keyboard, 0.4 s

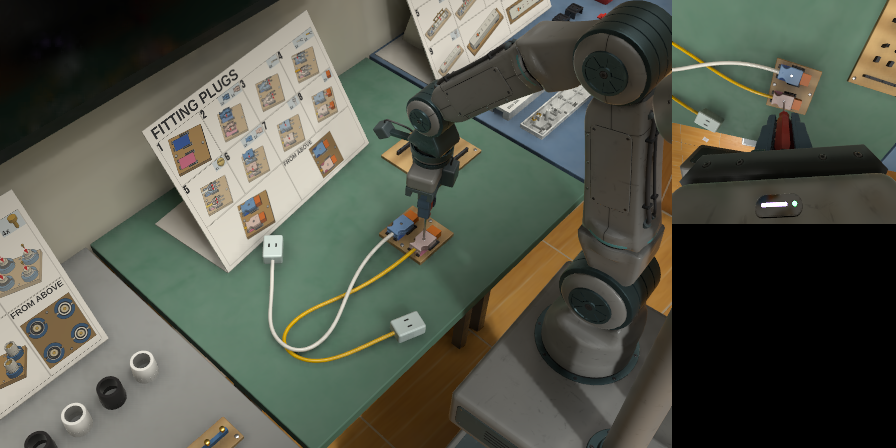R 132 1055 941, 0 100 1, 40 -1 92, 20. Base. Camera 1932, -2 76 65, 100 2 0

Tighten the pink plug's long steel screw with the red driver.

> e51 x5
